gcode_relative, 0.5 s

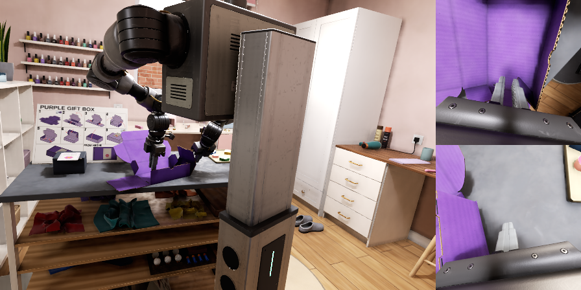R 481 -211 854, 56 -6 -82, -6 -100 2, 0. L 477 40 860, 19 -1 -98, -98 8 -19, 16. Base. Camera -510 582 1238, 71 -67 -23, -67 -74 9

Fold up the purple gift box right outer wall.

T1 G91 G1 X-62.5 Y24.3 Z50.6 A9.0 B13.5 C5.4 S0.3
T2 G91 G1 X0.0 Y0.0 Z0.0 A0.0 B0.0 C0.0 S15.7
